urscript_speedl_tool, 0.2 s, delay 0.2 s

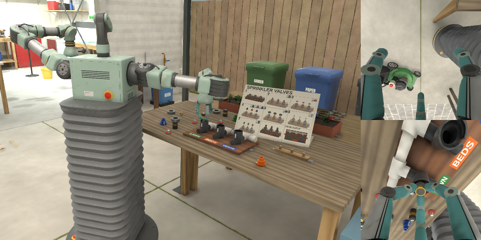R 148 542 1636, -1 100 0, -73 -1 -68, 19, tips 0 -18 146, 15 8 145, -15 8 146. L -678 331 1909, 0 100 0, 97 0 -24, 142, tips 0 82 147, 71 -41 147, -71 -41 147. Base. Camera 644, 1 32 95, 100 -2 0

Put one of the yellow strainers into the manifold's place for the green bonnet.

speedl(in_tool([-0.001, 0.003, 0.001, 0.00, 0.00, 0.00]), a=5) # right
rq_move(248) # right
set_thumb([0.000, 0.000, 0.000]) # right
set_index([0.000, 0.000, 0.000]) # right
set_middle([0.000, 0.000, 0.000]) # right
speedl(in_tool([-0.003, -0.003, 0.000, 0.00, 0.00, 0.00]), a=5) # left
rq_move(0) # left
set_thumb([0.000, 0.000, 0.000]) # left
set_index([0.000, 0.000, 0.000]) # left
set_middle([0.000, 0.000, 0.000]) # left
set_base([0.000, 0.000, 0.00])
